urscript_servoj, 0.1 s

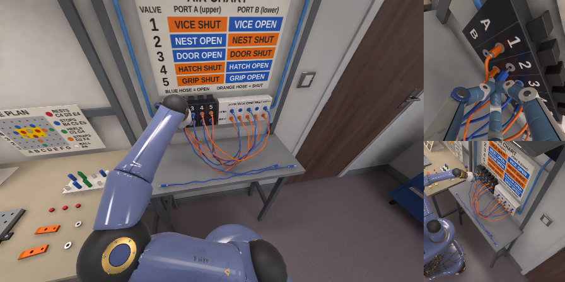R joints 92 -57 68 101 73 57 33, 592 173 260, 75 -1 -66, 32 -87 38, 1, tips 0 -7 147, 7 5 147, -8 7 147. Torso joints 425. Base. Head -10 41. Camera 23 137 618, 74 -13 -66, -18 -98 0
servoj([1.6106, -0.9973, 1.1943, 1.7645, 1.2827, 0.9894, 0.5739])
rq_move(253)
set_thumb([0.000, -0.007, 0.147])
set_index([0.007, 0.005, 0.147])
set_middle([-0.008, 0.007, 0.147])
set_torso([0.425])
set_base([0.000, 0.000, 0.0000])
set_head([-0.1761, 0.7170])

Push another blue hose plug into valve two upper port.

servoj([1.6308, -0.9932, 1.2117, 1.7532, 1.2892, 0.9820, 0.5687])
rq_move(255)
set_thumb([0.000, 0.004, 0.141])
set_index([0.007, 0.004, 0.147])
set_middle([0.008, -0.004, 0.137])
set_base([0.000, 0.000, -0.0001])
